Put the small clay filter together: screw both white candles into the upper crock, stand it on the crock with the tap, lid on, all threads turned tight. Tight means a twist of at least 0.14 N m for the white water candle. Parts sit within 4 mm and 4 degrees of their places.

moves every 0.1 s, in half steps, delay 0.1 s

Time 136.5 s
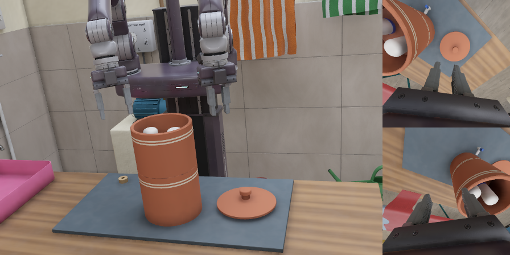C520 R433588528507598479595500532076e426497598 L507593519499600495598502517028e510493579

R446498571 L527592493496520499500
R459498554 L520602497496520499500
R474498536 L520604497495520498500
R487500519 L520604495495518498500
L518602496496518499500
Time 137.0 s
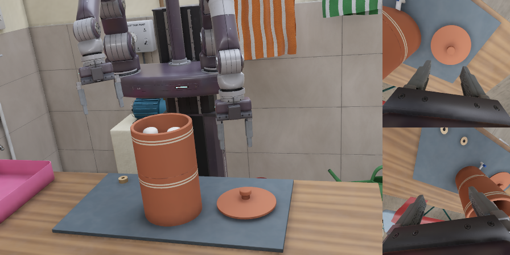C520 R422587542507598480595500532094e421490610 L515619517499600492600501499065e515505566

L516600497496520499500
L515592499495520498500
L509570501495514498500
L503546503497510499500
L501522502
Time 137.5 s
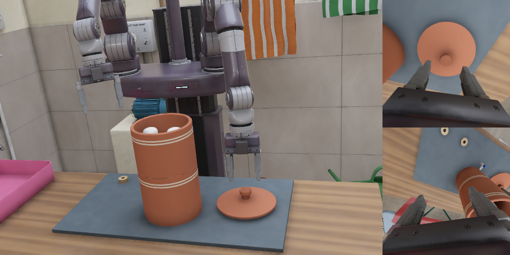C520 R422588542507598480595500532094e421490610 L519643515498599490599501483065e518523556

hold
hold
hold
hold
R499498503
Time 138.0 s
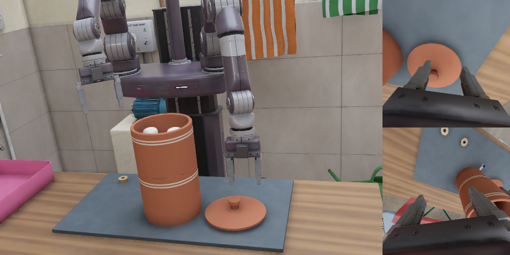C520 R422588542507598480595500532094e421490610 L519644515498599490598500482065e518525555

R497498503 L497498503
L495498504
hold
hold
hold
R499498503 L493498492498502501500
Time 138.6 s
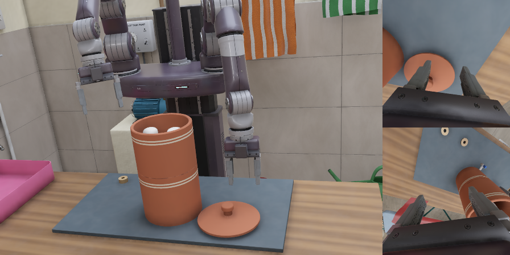C520 R422588542507598480595500532094e420490610 L518644516498599490598500482065e518525555

L482498479496504501500
L468496462496504501500
L456498445494504502500
L450500435494504500500
L450504435494504500500
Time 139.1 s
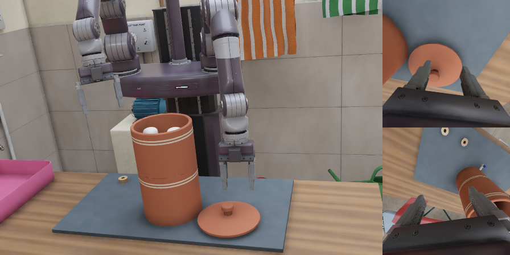C520 R422587542507598480595500532094e420490610 L511645505496599486598501478065e512530551

L463516453494504502500
L479530475494504502500
L492536490
L497534499
L501522502
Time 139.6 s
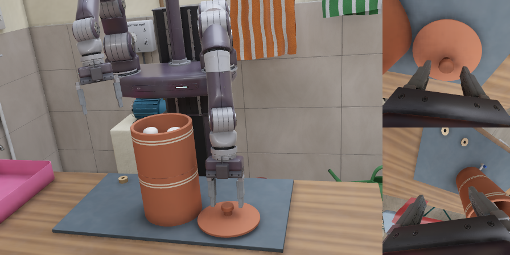C520 R422587542507598480595500532094e420490610 L504651496496599483597500476065e509538548

L499510503
L499502503
hold
hold
L501498502500500500460
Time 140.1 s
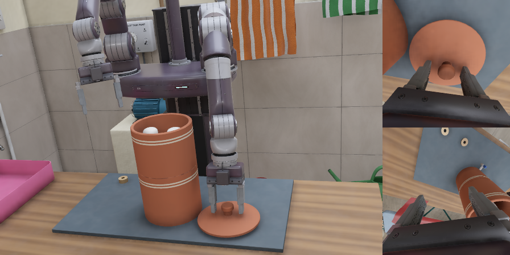C520 R422587542507598480595500532094e420490610 L504654496495598483597500476065e509541547

L501498502500500500460
L501498502500500500460
L501498502500500500490
L501494502500500500490
L501480502500500500490
L499460503
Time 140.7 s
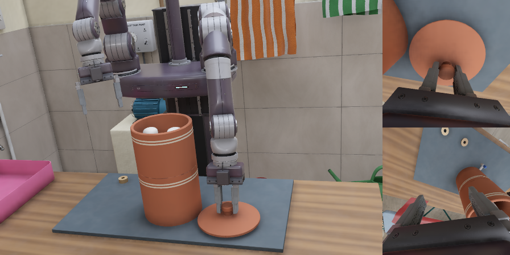C520 R422588542507598480595500532094e420490610 L504654496495598483597500476033e509541547

L499432503
L499406503
L499392503
L499388503
L498390501
